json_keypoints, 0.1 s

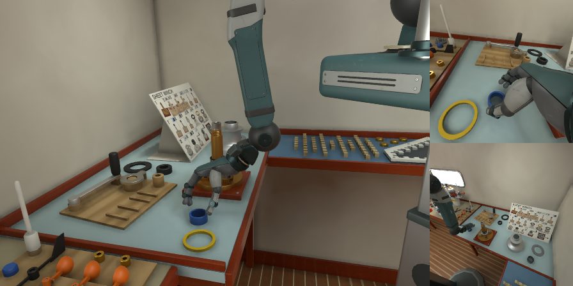R 298 405 45, -18 50 -85, 94 34 0, 62, tips 16 8 124, 21 85 126, 4 85 125. Base. Camera -300 659 408, 85 -44 -30, -47 -88 -4
{"arm": {"points": [320.4, 345.0, 146.9, 260.0, 390.5, 45.1, 336.8, 418.7, 45.0], "thumb": [15.6, 8.1, 124.3], "index": [21.4, 84.9, 125.5], "middle": [3.5, 85.1, 125.2]}, "base": [0.0, 0.0, 0.000]}

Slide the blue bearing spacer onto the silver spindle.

{"arm": {"points": [319.1, 345.4, 131.1, 258.8, 390.8, 29.1, 336.0, 418.9, 29.1], "thumb": [15.6, 7.8, 124.3], "index": [21.3, 85.8, 125.5], "middle": [3.6, 85.6, 125.3]}, "base": [-0.2, 0.0, 0.000]}
